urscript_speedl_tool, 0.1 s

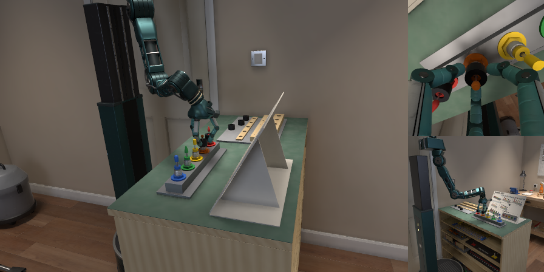R -31 381 1037, -1 100 -1, -99 -1 -16, 39, tips 0 -28 152, 24 14 152, -24 14 152. Base. Camera 1332, -2 33 94, 100 7 0

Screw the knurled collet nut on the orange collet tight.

speedl(in_tool([0.001, 0.003, 0.005, 0.00, -0.04, -2.09]), a=5)
rq_move(184)
set_thumb([0.000, 0.000, 0.000])
set_index([0.000, 0.000, 0.000])
set_middle([0.000, 0.000, 0.000])
set_base([0.000, 0.000, 0.00])
